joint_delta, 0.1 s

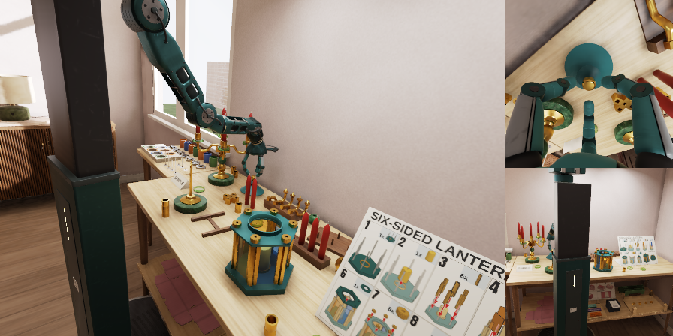R joints 6 28 57 18 -49 151, 592 -25 111, 0 0 -100, -96 -27 0, 44, tips 0 -30 152, 26 15 153, -26 15 153. Torso joints 832. Base. Camera -328 -796 544, 72 61 -33, 67 -74 9

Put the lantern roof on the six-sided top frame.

R499511437517552477500t500501500i500500500m500500500 B500500500
